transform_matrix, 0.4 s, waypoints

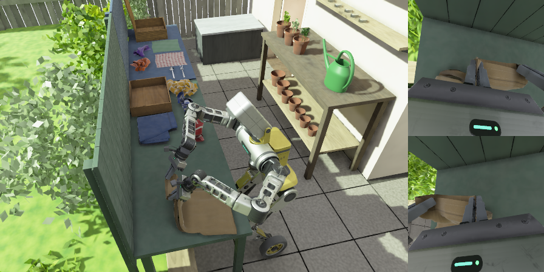R 560 13 958, 64 20 -74, 11 -98 -17, 5. L 576 146 960, 61 -29 -74, -28 -95 14, 5. Base. Camera 677 1021 2112, -23 -71 -66, -94 33 -3
right matrix: 0.759 0.106 0.642 0.560 -0.030 -0.980 0.198 0.013 0.650 -0.170 -0.741 0.958; gripper: 0.005
left matrix: 0.745 -0.277 0.607 0.576 -0.120 -0.951 -0.286 0.146 0.656 0.140 -0.742 0.960; gripper: 0.005
base: 0.000 0.000 0.000

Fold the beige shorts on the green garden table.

right matrix: 0.760 0.107 0.641 0.560 -0.028 -0.980 0.197 0.013 0.649 -0.167 -0.742 0.958; gripper: 0.000
left matrix: 0.747 -0.274 0.606 0.577 -0.121 -0.952 -0.281 0.147 0.654 0.137 -0.744 0.960; gripper: 0.000
base: -0.002 0.000 0.001
